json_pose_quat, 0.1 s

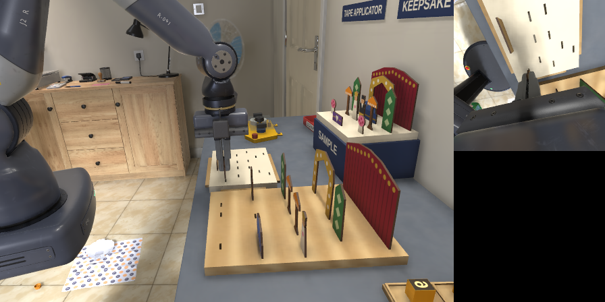R 468 3 56, 0 -1 -100, 96 -28 0, 2. Base. Camera 312 -594 336, 25 89 -37, 95 -29 -7
{"arm": {"position": [0.468, 0.003, 0.056], "rotation": [0.004, 0.801, 0.599, -0.004], "gripper": 0.002}, "base": [0.000, 0.000, 0.000]}

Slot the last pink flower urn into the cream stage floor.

{"arm": {"position": [0.468, 0.002, 0.054], "gripper": 0.000}}
